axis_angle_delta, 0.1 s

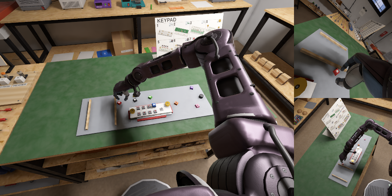R 538 -77 47, 2 5 -100, 53 85 5, 12, tips 13 22 104, 13 57 105, 5 36 62, -8 34 56, -18 33 51. Base. Head -24 52. Camera 121 -33 558, 57 -25 -78, -40 -92 0

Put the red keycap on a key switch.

position: 0.2 0.2 0.0; rotation: -0.08 -0.06 -0.99 5.0; gripper: 1.2; thumb: 0.0 0.0 0.0; index: 0.0 0.0 0.0; middle: 0.0 0.0 -0.1; ring: 0.0 0.0 0.0; little: 0.0 0.0 0.0
base: 0.0 0.0 0.0
head: 0.1 0.0
